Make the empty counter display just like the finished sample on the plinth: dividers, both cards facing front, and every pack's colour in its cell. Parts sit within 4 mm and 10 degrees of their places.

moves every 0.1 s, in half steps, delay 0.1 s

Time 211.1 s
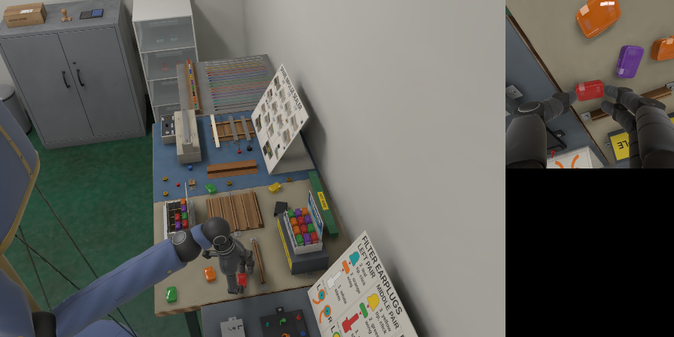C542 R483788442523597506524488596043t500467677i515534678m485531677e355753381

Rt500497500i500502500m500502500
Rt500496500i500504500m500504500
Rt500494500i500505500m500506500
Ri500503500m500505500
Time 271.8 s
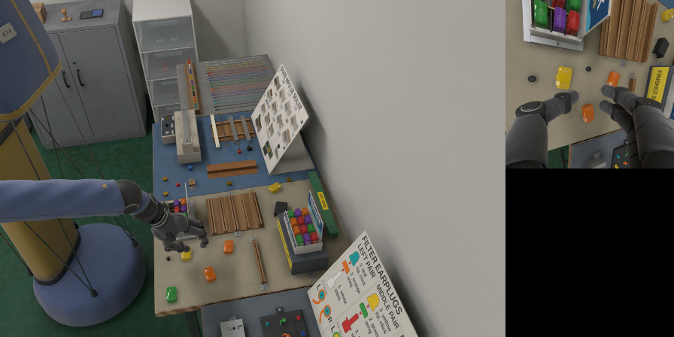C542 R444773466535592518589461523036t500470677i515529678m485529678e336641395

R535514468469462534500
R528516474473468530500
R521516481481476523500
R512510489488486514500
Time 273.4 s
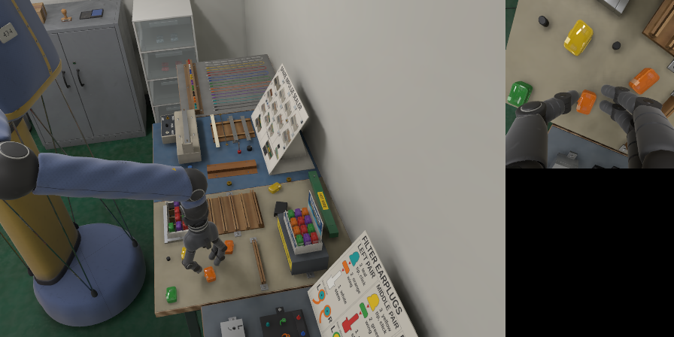C542 R453786457503600499580498560036t500470677i515529678m485529678e369642415

R497512503
hold
hold
Rt500506500i500495500m500494500
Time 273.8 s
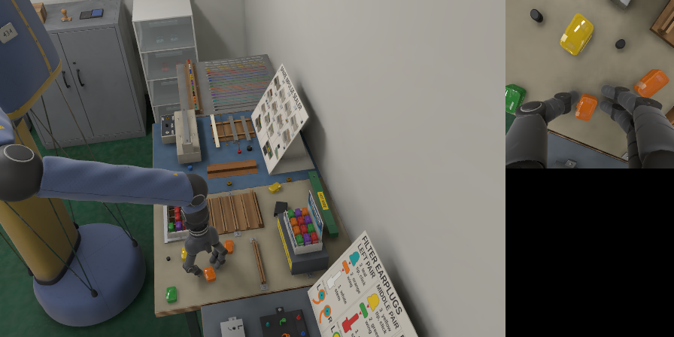C542 R453789457503600499580498559036t500470677i515529678m485529678e369644416

hold
Ri500495500m500494500
Rt500503499i500498499m500498499
Rt500508497i500495498m500494498
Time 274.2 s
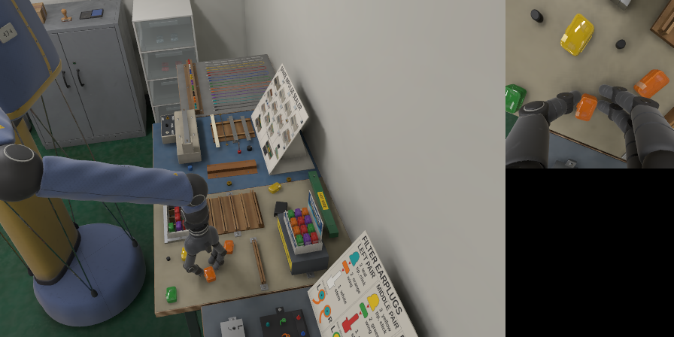C542 R453789457503600499580498559027t500474677i515524678m485523678e369644416

Rt500512496i500492498m500491497
Rt500512496i500492498m500490497
R499494501
R497486503503504497500t500509497m500490497
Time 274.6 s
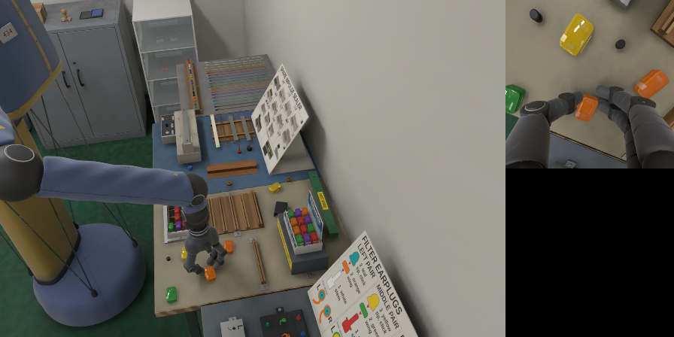C542 R453789457503600499580498559020t500478676i515517676m485523678e369644416

R495476507506506492500t500506498i500501500m500491497e480490481
R488468511512510484500t500504499i500502501m500492498
R481458515518516475500t500503499i500503501m500493498
R472454520525522469500
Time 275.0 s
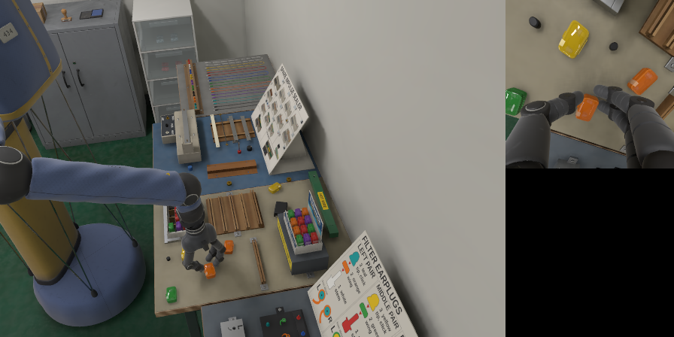C542 R453785458510599503583490555019t500478676i515516676m485524678e363641411

R469452528531526463500t500503499
R463456534533530462500i500502501m500492498
R459458541536532462500
R454462545536534462500e383510458
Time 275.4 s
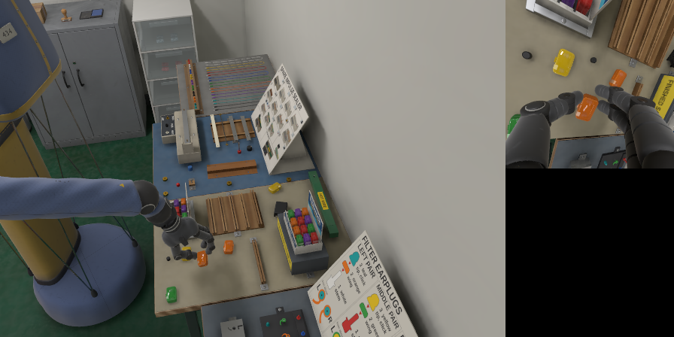C542 R447775464536592518585460534021t500477676i515518677m485524678e337642396

R450466549537536463500e395512468
R445472553538538465500e410522479
R444478554538538465500
R445482556540540466500
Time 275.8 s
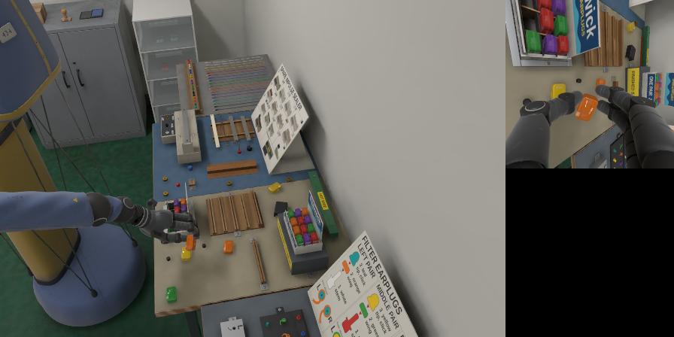C542 R438768475563573526576435497022t500477676i515519677m485523678e315644389

R448486553541540471500m500494498
R448492553542540472500
R451496556545540472500
R452500560548540472500m500493498e504612543
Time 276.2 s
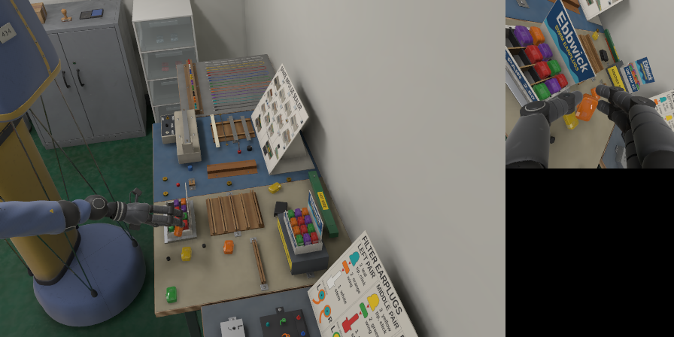C542 R427764486583551523555429456022t500477676i515519677m485523678e307656390

R456506562549536474500e509620554
R462512565545532478500e509624563
R470518562533524483500
R482518554522516488500
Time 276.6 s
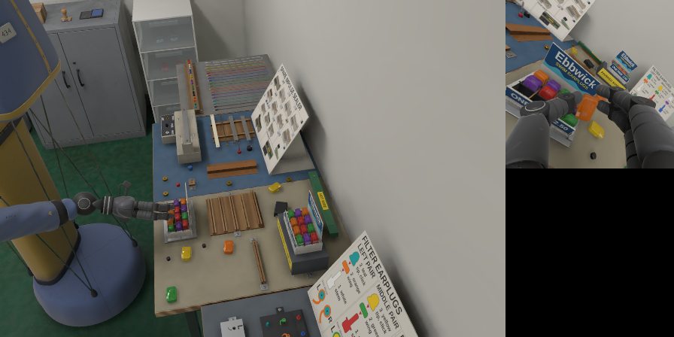C542 R418765498594530513529445422022t500477676i515519677m485523678e309679401

R493514539512508492500
R498508524
R498504513
hold
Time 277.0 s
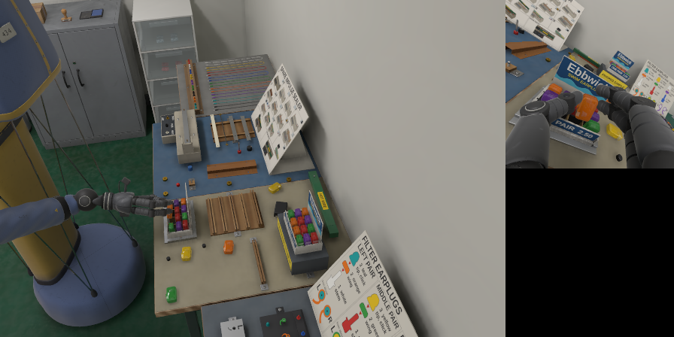C542 R416768506597524510520452414022t500477676i515519677m485523678e309692409

hold
R499496501
R499498501
R499504501497500500500
R499512501496500498500
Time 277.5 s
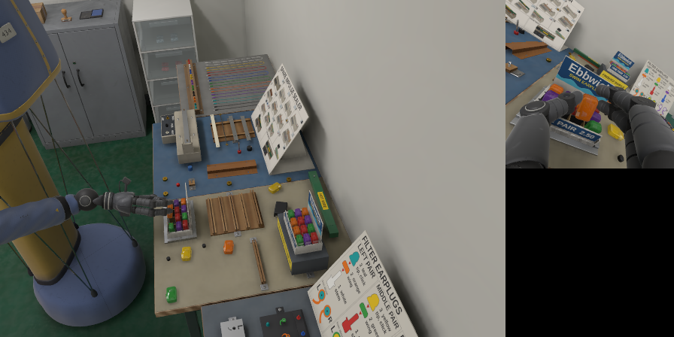C542 R416768507597523510520452414022t500477676i515519677m485523678e310693409

R497516500
R497514500
R500510500e508498500
R503508503
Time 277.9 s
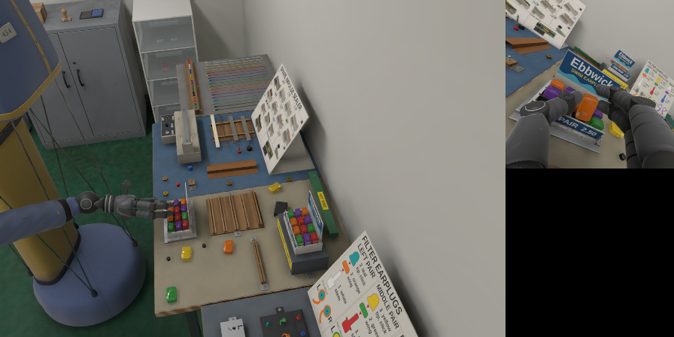C542 R416772506597523509520451415022t500477676i515519677m485523678e309695410

R505506509
R505504512
R502504509
R498504504
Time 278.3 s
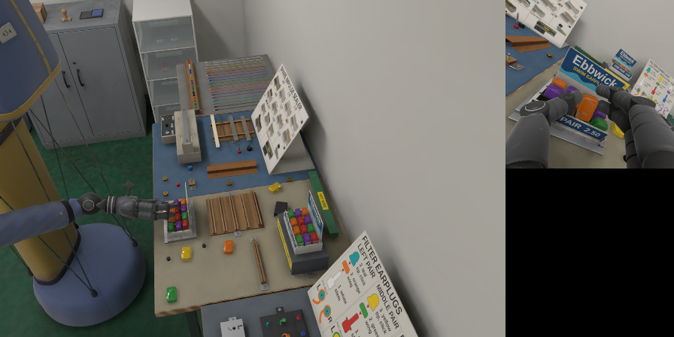C542 R418774507597523509520451415022t500477676i515519677m485523678e311696412

R494504497510498496500
R492504491520498490500
R489506488526498487500
R488510487526498487500
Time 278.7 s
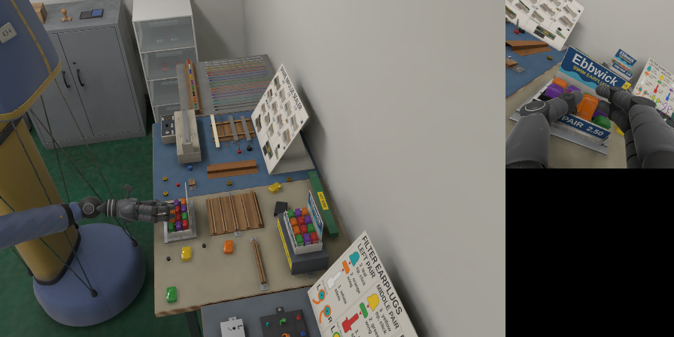C542 R417775506598518511519457412022t500477676i515519677m485523678e310697412

R492506491516498491500
hold
hold
Rt500502500m500494499
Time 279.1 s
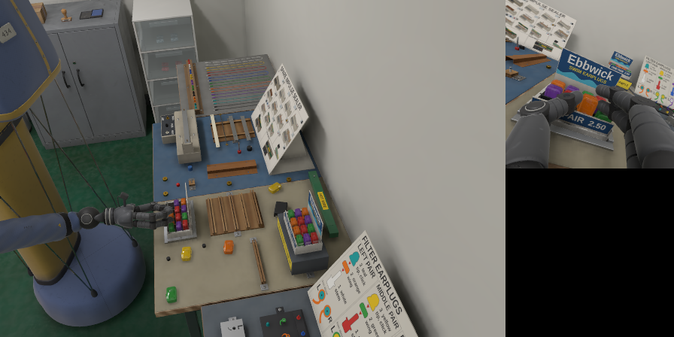C542 R416776504598511515517467407022t500477676i515519677m485523678e308699413

Rt500501500m500498500
R499496501t500499500i500501500m500501500
Rt500498500i500503500m500502500
Rt500497499i500504500m500504499
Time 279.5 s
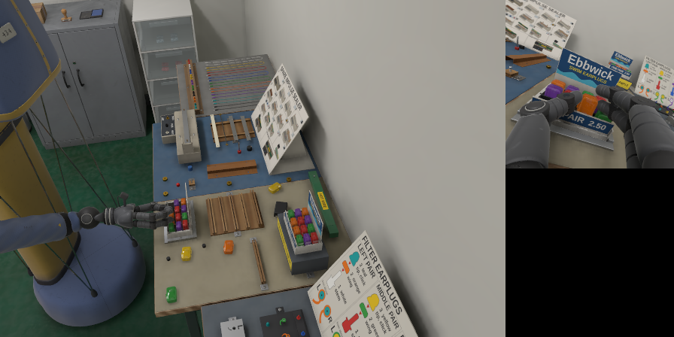C542 R416776504598511514517467407023t500476677i515519677m485524679e308699413

Rt500496499i500505500m500504499
Rt500496500i500506501
Rm500502500
Ri500504501
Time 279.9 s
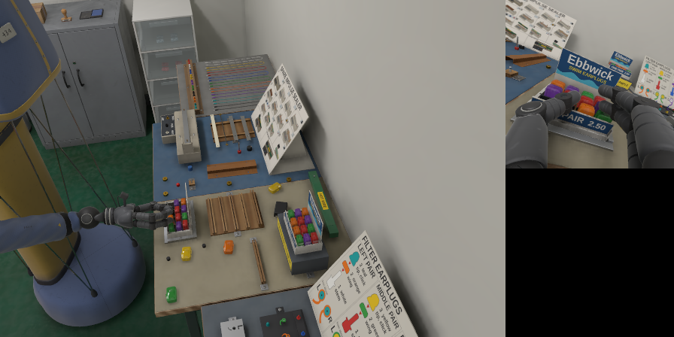C542 R416776504598511514517467407032t500472676i515525677m485528678e308699413

R497494503i500502500
R496492501
R493486498494498500500i500501500
R492476497487496501500e502470479
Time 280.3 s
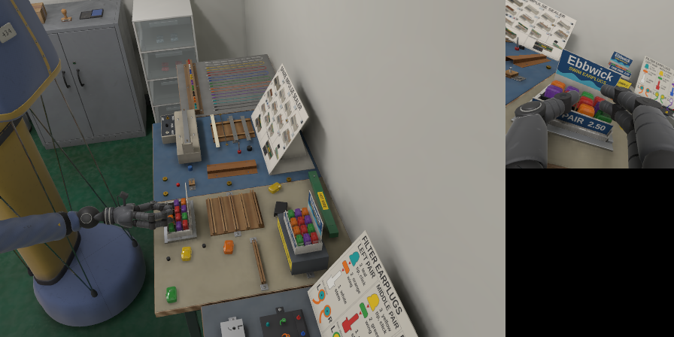C542 R416776504598511514517467407035t500470676i515528678m485528678e308698413

R493468493473490503500e504448463
R496462487457482504500e501426450
R501460483443474503500e497410443
R505462479435470503500e498398442
